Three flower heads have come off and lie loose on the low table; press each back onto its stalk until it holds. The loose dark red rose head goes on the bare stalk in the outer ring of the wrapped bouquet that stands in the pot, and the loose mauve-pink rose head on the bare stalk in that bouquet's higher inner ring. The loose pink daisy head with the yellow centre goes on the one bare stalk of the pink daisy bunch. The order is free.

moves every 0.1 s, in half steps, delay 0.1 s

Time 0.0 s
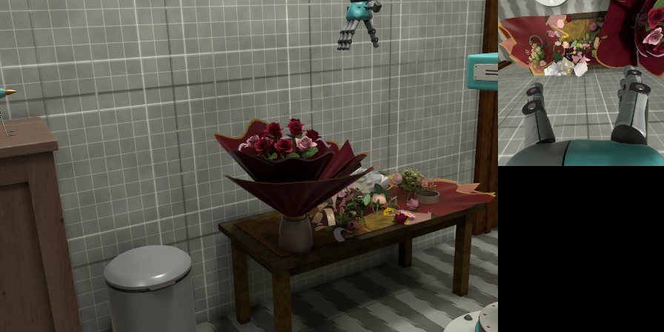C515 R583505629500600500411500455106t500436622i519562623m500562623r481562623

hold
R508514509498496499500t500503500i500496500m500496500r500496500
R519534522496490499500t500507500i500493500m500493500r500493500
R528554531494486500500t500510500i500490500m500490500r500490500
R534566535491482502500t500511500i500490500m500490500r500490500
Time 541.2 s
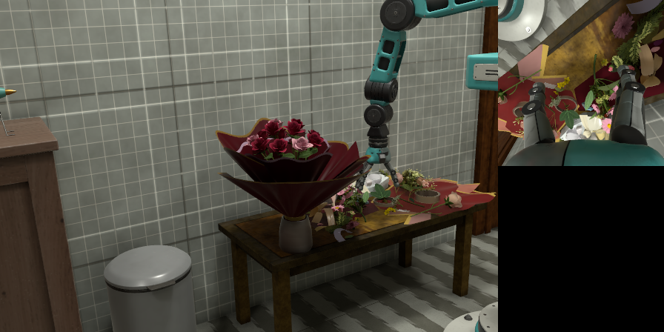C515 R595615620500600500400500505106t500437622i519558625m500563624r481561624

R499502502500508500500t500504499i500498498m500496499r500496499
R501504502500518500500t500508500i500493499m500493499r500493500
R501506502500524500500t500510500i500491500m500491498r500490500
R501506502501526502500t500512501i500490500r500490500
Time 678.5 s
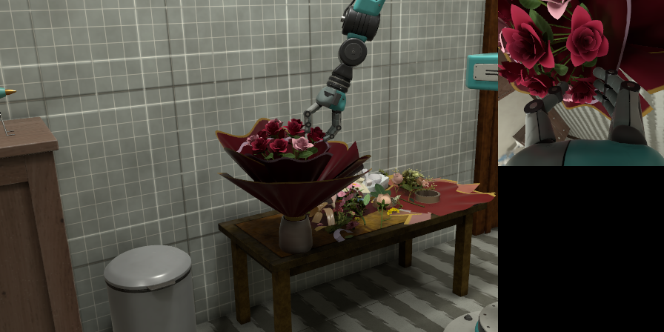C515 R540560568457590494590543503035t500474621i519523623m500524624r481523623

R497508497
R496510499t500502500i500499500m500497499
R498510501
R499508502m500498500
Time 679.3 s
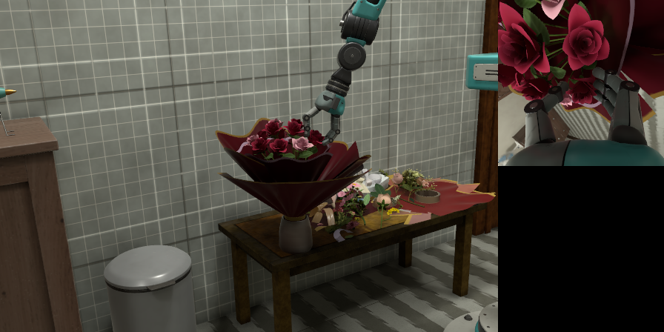C515 R539563568457590494590543503034t500475621i519523623m500524623r481523623

Rm500499499
hold
hold
Rm500499500
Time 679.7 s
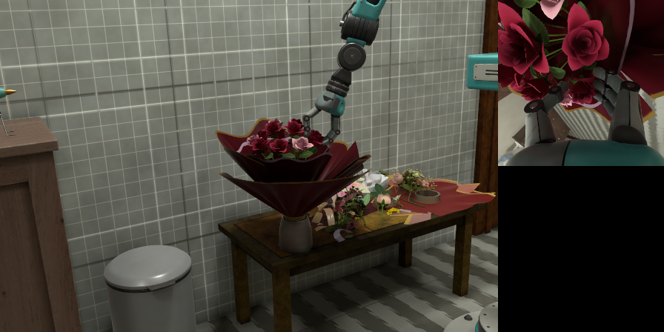C515 R539563568457590494590543503034t500475621i519523623m500524623r481523623

Rm500498500
hold
hold
hold
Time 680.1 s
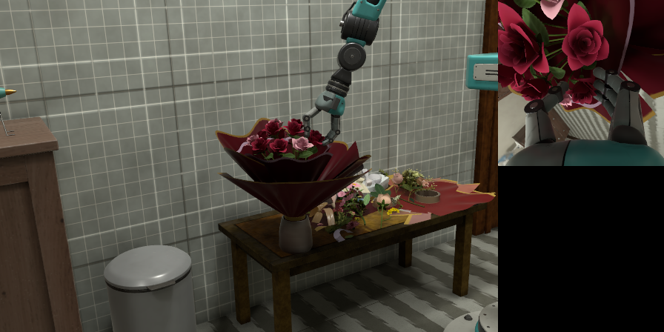C515 R539563568457590494590543503034t500475621i519523623m500524623r481523623

R498502501
R498504501
R499504502m500499500
R498504501
R498504501t500500501
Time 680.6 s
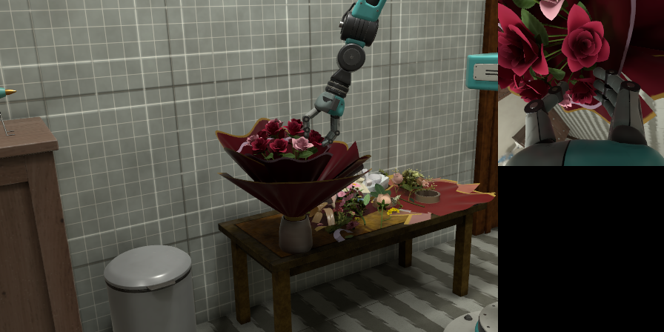C515 R539564568457590494590543503034t500475621i519523623m500524623r481523623

hold
R500502500
R498504501t500501500
R498504501
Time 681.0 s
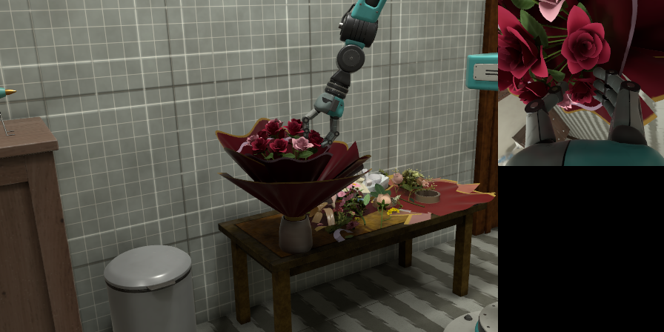C515 R538564568457590494590543503035t500474622i519523623m500524623r481523623

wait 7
Rr500501500
Rt500498500i500503500m500502500r500503500
Rt500495500i500506500m500505500r500506500
Rt500494500i500507500m500507500r500507500
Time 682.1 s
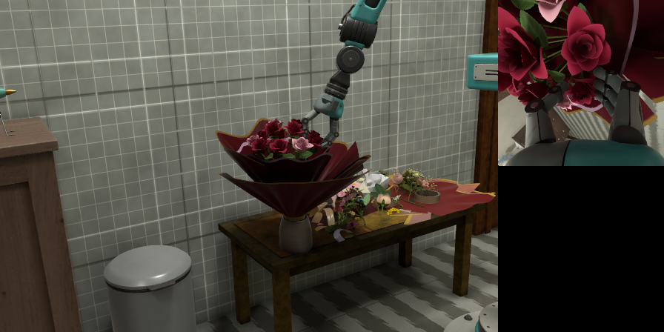C515 R538565568457590494590543503036t500473622i519524623m500525623r481524623

hold
hold
hold
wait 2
R502498499
